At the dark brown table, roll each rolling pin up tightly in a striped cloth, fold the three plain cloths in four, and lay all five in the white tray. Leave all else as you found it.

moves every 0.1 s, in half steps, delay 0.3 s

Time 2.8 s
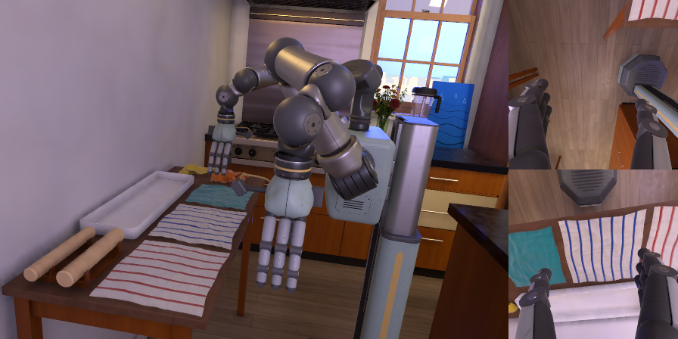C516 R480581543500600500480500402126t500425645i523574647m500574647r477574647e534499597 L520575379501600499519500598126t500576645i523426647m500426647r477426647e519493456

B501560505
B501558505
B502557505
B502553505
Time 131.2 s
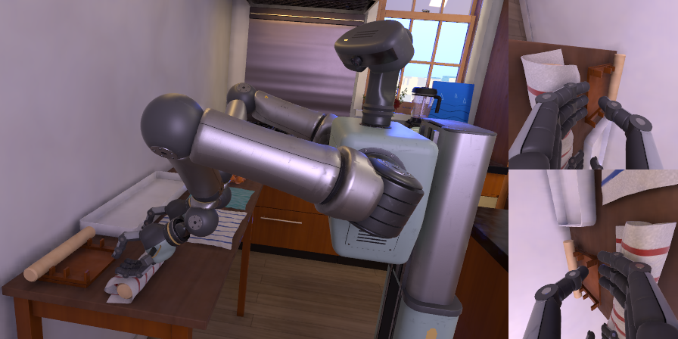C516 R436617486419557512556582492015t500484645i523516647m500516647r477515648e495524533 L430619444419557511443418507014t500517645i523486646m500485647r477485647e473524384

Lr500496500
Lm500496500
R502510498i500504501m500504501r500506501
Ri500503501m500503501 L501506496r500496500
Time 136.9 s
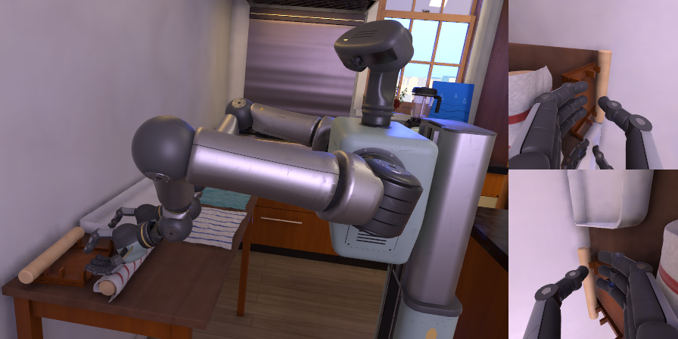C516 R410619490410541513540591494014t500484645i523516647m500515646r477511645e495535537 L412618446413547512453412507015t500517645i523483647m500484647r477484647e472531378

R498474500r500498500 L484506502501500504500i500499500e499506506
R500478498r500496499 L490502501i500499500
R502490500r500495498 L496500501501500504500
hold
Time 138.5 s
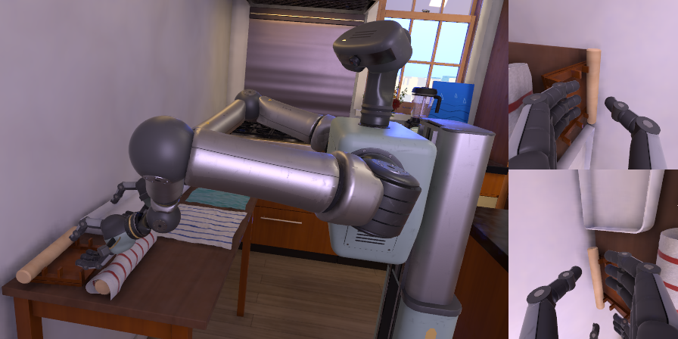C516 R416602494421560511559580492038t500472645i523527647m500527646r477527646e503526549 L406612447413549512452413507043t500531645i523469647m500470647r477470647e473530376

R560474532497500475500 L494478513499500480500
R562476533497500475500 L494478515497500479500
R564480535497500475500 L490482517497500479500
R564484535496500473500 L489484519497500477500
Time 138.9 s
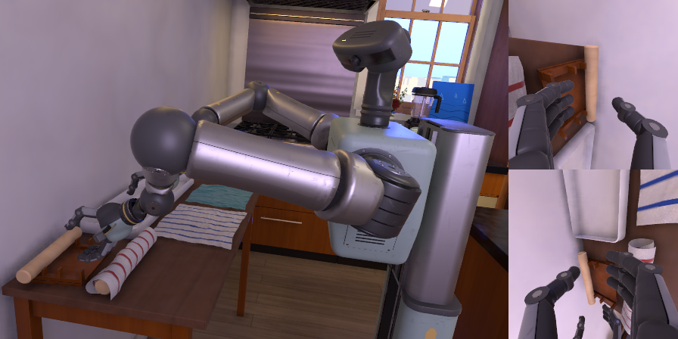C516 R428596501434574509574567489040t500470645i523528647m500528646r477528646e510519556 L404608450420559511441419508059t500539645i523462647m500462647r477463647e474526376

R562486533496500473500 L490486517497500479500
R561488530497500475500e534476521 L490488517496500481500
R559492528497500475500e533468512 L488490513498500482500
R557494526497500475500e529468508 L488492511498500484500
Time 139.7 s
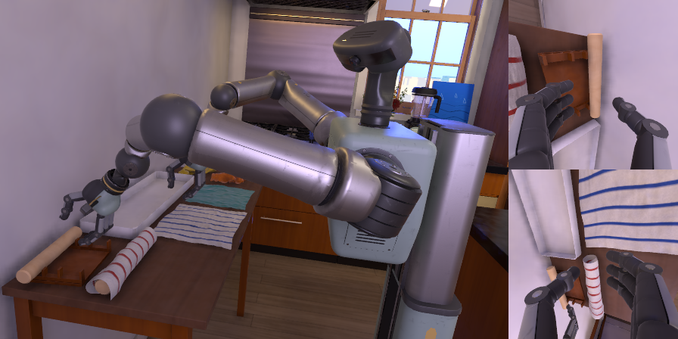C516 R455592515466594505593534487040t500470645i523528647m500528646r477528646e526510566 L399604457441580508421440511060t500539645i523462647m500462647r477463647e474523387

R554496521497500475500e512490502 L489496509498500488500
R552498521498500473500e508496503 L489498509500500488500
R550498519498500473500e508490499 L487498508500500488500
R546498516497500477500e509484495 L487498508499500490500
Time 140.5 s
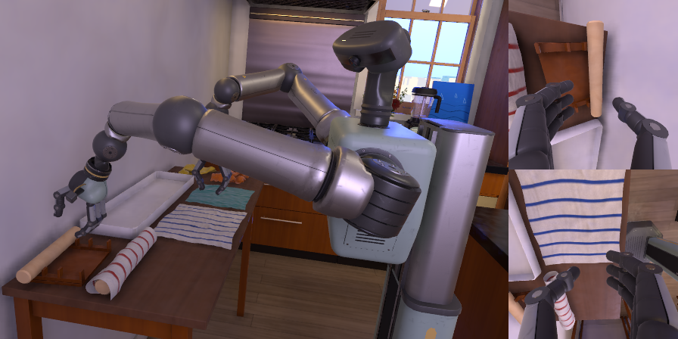C516 R476592524499600499599500486040t500470645i523528647m500528646r477528646e534504569 L394603462455589506412455513060t500539645i523462647m500462647r477463647e474525402

hold
hold
hold
L503496496
hold
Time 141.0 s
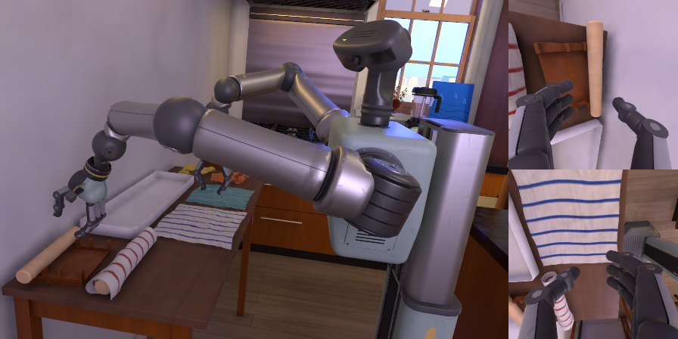C516 R476592524500600499599500486040t500470645i523528647m500528646r477528646e534504568 L393603462455589506412455513060t500539645i523462647m500462647r477463647e474525402

L503498496
hold
Lt500499500i500501500m500501500r500501500
L496506499500496500500m500500499
L488518500500490500500t500496499i500502499m500502499r500503499
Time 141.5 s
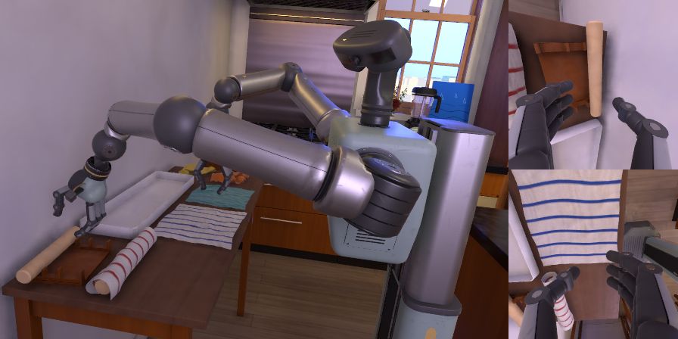C516 R476592524500600499599500486040t500470645i523528647m500528646r477528646e534504568 L393603462455589506412454513060t500539645i523462647m500462647r477463647e474525402

L484526502500488502500t500498500i500502500m500502500r500502500
L484528502500490502500t500497500i500502500r500502500
L484528500500492502500t500492499i500504499m500504500r500504499
L486528500500492502500t500499500i500501500m500501500r500501500
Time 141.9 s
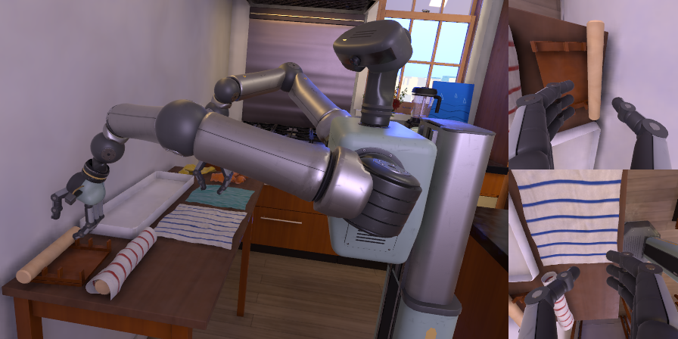C516 R476592524500600499599500486040t500470645i523528647m500528646r477528646e534504568 L391606462454589504411454508056t500537645i523464646m500463646r477465647e474529407

L486528500t500501500r500499500
L486530500
L486530500502498500500
L488530498
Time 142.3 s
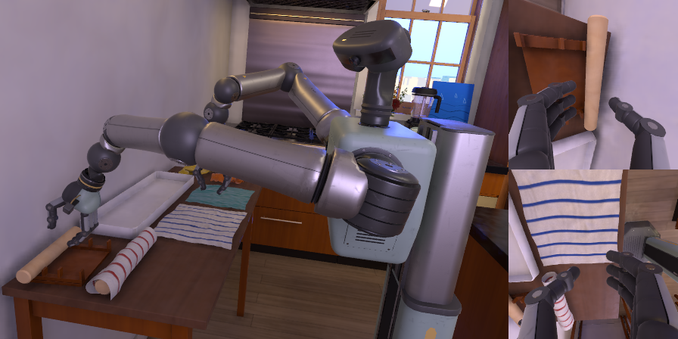C516 R476592524500600499599500486040t500470645i523528647m500528646r477528646e534504568 L387613463454589501412454503051t500534644i523465646m500465646r477466647e475535413

L488530496
L490530499
L490532497
L492532497e529560554
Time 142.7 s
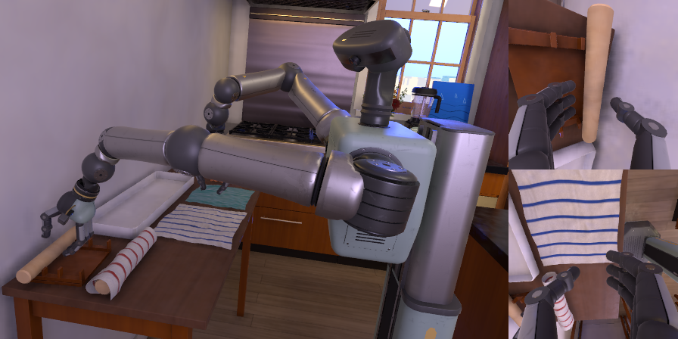C516 R476592524500600499599500486040t500470645i523528647m500528646r477528646e534504568 L383620464454589501411454502053t500536645i523465647m500465646r477465647e477542420

L496522497e523546541
hold
hold
Lr500500501
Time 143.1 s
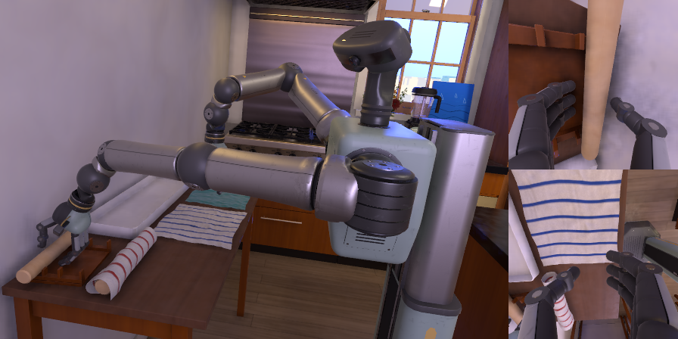C516 R476592524500600499599500486040t500470645i523528647m500528646r477528646e534504568 L380626464454589501411454502053t500536645i523466646m500465646r477465646e481552429

Lt500497500i500504500m500503500r500504500
Lt500493500i500507500m500507500r500507500
Lt500490500i500510500m500510500r500510500
Lt500488500i500511500m500512500r500511500
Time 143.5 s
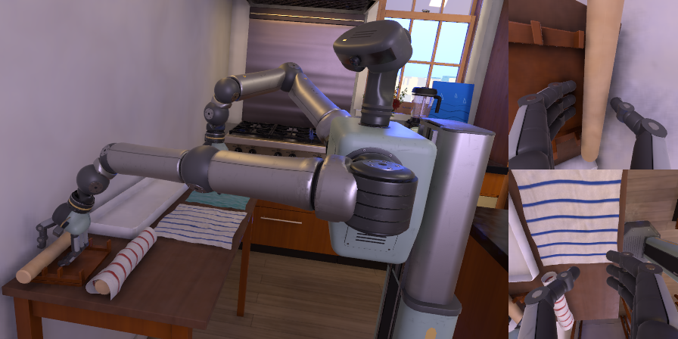C516 R476592524500600499599500486040t500470645i523528647m500528646r477528646e533504568 L380626464453588501412453502052t500536645i523466647m500466646r477466647e481552429

Lt500497500i500501500m500500501r500501500
Lt500495498i500501499m500501499r500501499
Lt500488496i500504498m500504498r500505498
Lt500477491i500513496m500513496r500513496
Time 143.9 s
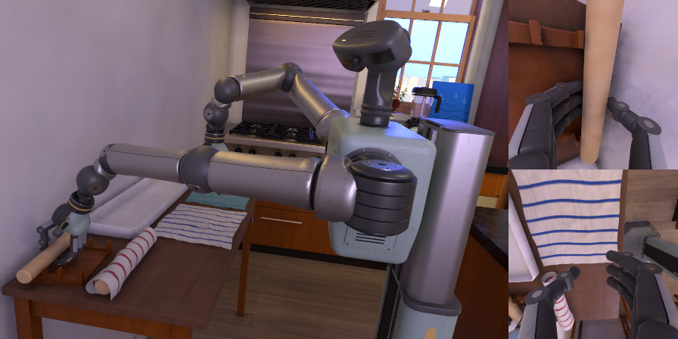C516 R476592524500600499599500486040t500470645i523528647m500528646r477528646e534504568 L380627464453588501412453502033t500527645i523476647m500476647r477476647e481552429

Li500513497r500513497
Lt500480493r500513497
hold
hold
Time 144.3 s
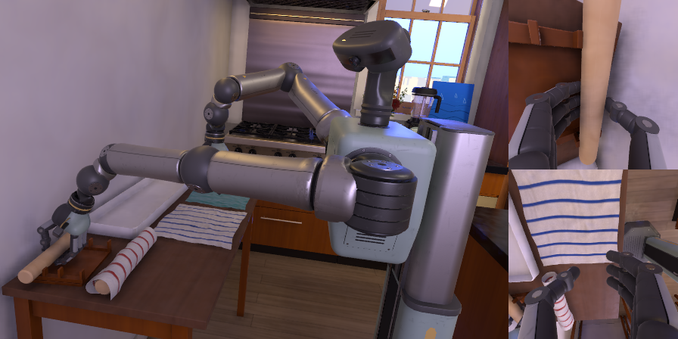C516 R476592524500600499599500486040t500470645i523528647m500528646r477528646e534504568 L380627464453588501412453502029t500523644i523477646m500476646r477477646e481552429

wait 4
L507498495
L511500495500502500500
L515498496500504500500e487488478
L519498496500506500500e480488467
L519496496500506500500e483488461
L516494498500506500500e488488470
L516494498500506500500
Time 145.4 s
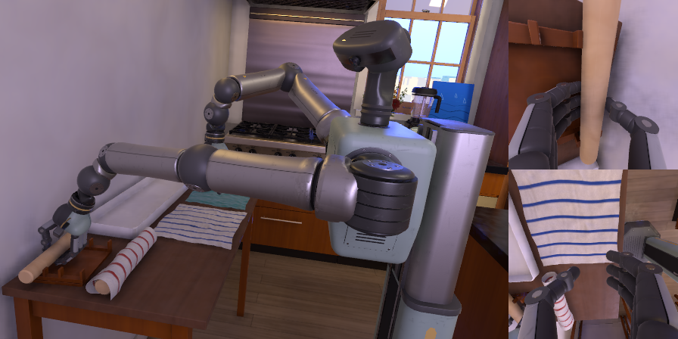C516 R476592524500600499599500486040t500470645i523528647m500528646r477528646e534504568 L381627464453588502412453504029t500524644i523477646m500477646r477477646e479550424

L516494498500506500500
L514496498500506500500
L514498498500506500500
L514496498500506500500
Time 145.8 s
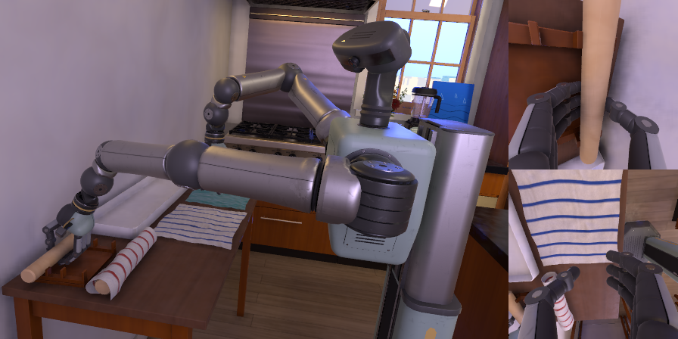C516 R476592524500600499599500486040t500470645i523528647m500528646r477528646e534504568 L384627464453588504412453508029t500524644i523477646m500477646r477477646e475546417

L514496498502506500500
L512496498502506500500
hold
hold
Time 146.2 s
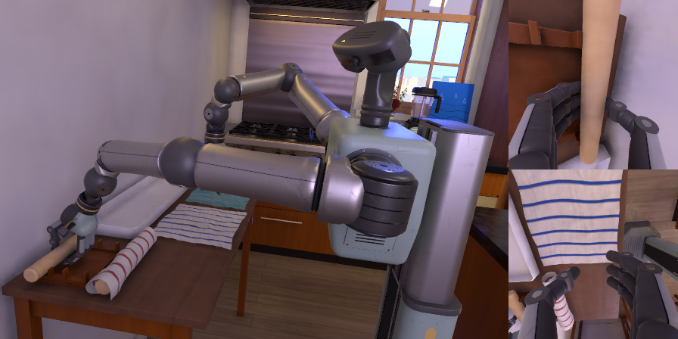C516 R476592524500600499599500486040t500470645i523528647m500528646r477528646e534504568 L386627465454588506412453512029t500524644i523477646m500477646r477477646e474544412

L504496499
hold
L504490497
L503464496500498500500
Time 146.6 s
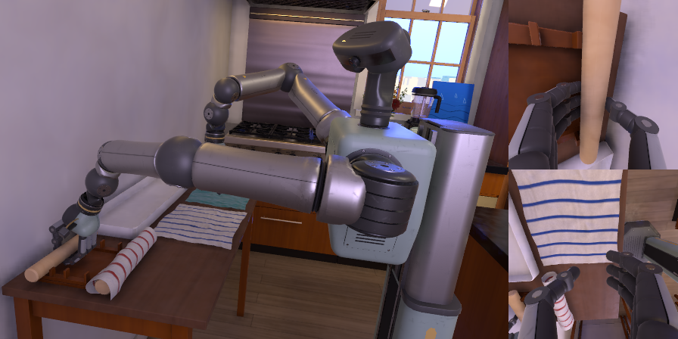C516 R476592524500600499599500486040t500470645i523528647m500528646r477528646e534504568 L387627465454588507413453513029t500524644i523477646m500477646r477477646e474544410

L502438498498498498500
L510428499499498494500
L519434496499500490500
L529448494498500488500
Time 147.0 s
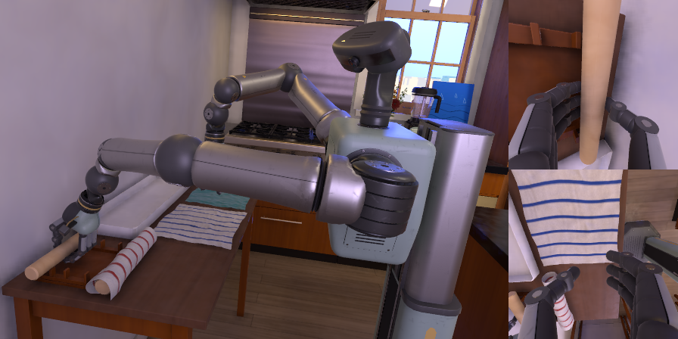C516 R476592524500600499599500486040t500470645i523528647m500528646r477528646e534504568 L387622465454589507412454513029t500524644i523477646m500477646r477477646e474540411

L543464494498500486500
L559472494498500486500
L572474493498500486500e499466478
L580478493498500484500e501460476
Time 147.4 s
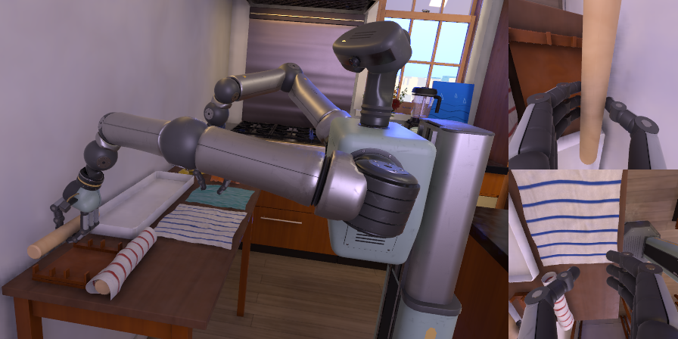C516 R476592524500600499599500486040t500470645i523528647m500528646r477528646e534504568 L391610465461592505409461513029t500524644i523477646m500477646r477477646e475533412

L584482493498500484500e505454476
L586488493498500484500e509454481
L582494493498500484500e510460487
L575498494498500484500e508474489
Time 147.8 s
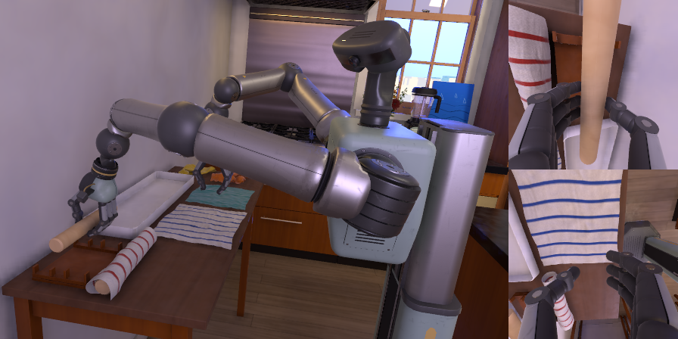C516 R476592524500600499599500486040t500470645i523528647m500528646r477528646e534504568 L407605464472596504405472513029t500524644i523477646m500477646r477477646e475524405

L572498493498500486500e505478491
L572502493498500486500e505480491
L571504495498500488500e503488490
L571506495498500488500e503490490
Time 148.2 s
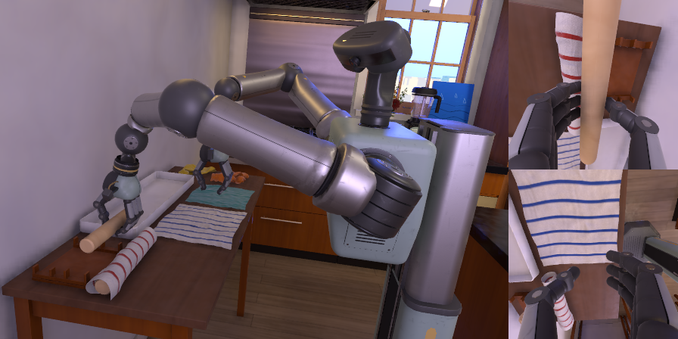C516 R476592524500600499599500486040t500470645i523528647m500528646r477528646e534504568 L424604463483599502402483514029t500524644i523477646m500477646r477477646e477516400

L567508497500500488500e505486495
L541506497499500492500e504490501
L514500498
hold
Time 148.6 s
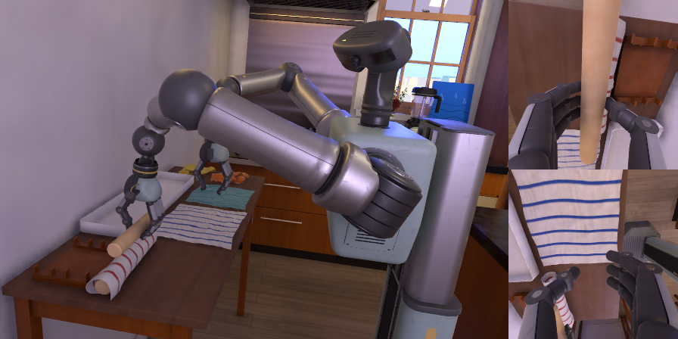C516 R476592524500600499599500486040t500470645i523528647m500528646r477528646e534504568 L439606462492600500401492514029t500524644i523477646m500477646r477477646e478513397

hold
hold
B499495500
B498486500
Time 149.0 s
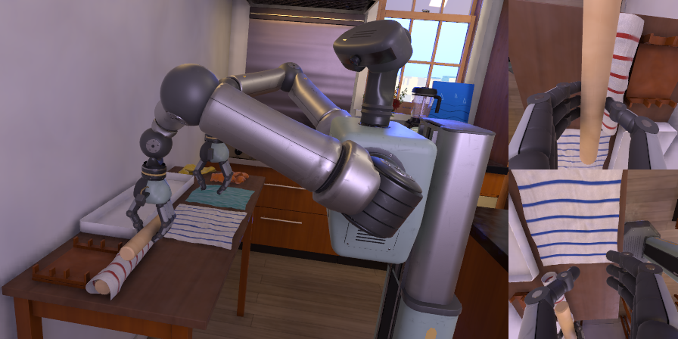C516 R476592524500600499599500486040t500470645i523528647m500528646r477528646e534504568 L443607462495600500401495514029t500524644i523477646m500477646r477477646e478512398

B496475501
R505500507500500500500 B495464501
B494456501
B493449501
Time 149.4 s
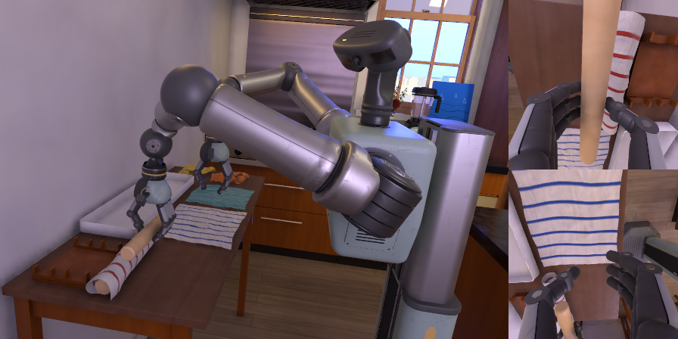C516 R477592526500600500599500486040t500470645i523528647m500528646r477528646e535504574 L444607465495600500401495514029t500524644i523477646m500477646r477477646e480512403

B491443501
B491440501
B491438501
B491438501
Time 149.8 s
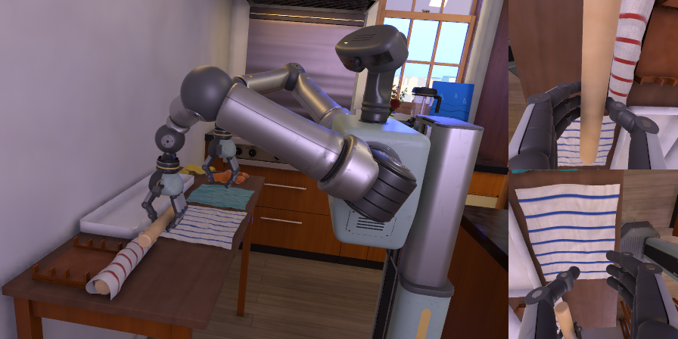C516 R482592546500600500599500486040t500470645i523528647m500528646r477528646e541504595 L450607485495600500401495513029t500524644i523477646m500477646r477477646e486512424

B491439501
B492441501
B493446501
B493454500
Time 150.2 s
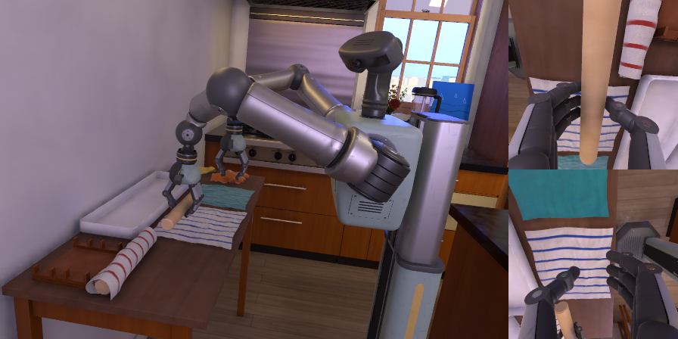C516 R490592573500600500599500487040t500470645i523528647m500528646r477528646e548504621 L458607511495600500401495513029t500524644i523477646m500477646r477477646e494512450

B494461500
B496469501
B497479501
B498490500
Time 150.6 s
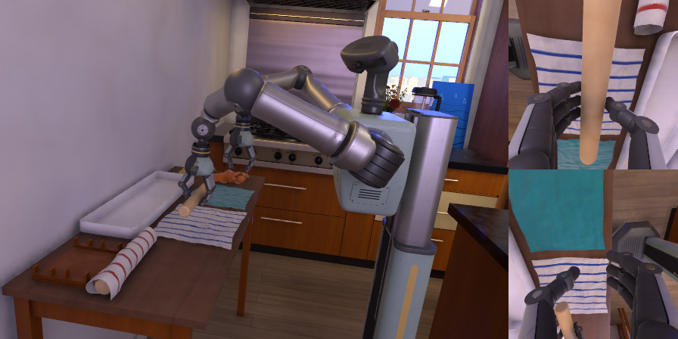C516 R496593595500600499599500487040t500470645i523528647m500528646r477528646e554504641 L464607533495600500401495513029t500524644i523477646m500477646r477477646e500512470

hold
hold
hold
hold
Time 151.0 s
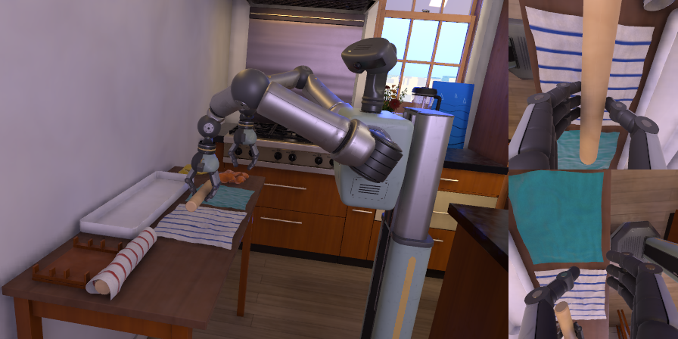C516 R498592602500600499599500487040t500470645i523528647m500528646r477528646e555504647 L466607540495600500401495513029t500524644i523477646m500477646r477477646e502512475

hold
hold
hold
hold
